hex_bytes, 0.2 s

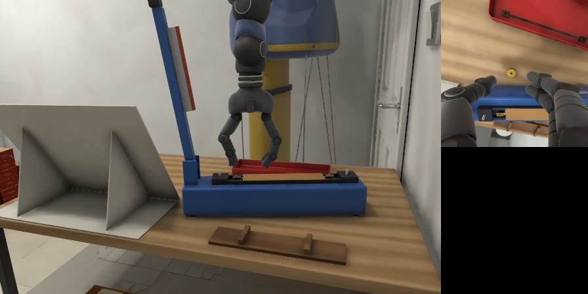R 69 261 826, 0 100 -3, 99 0 -13, 60, tips 0 -48 177, 15 34 179, -15 35 179. Base. Camera 356, -1 27 96, 100 4 0

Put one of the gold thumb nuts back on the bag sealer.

7D17C38CB8107F676BB948008557F38007FF7F38007FF7F4800800800
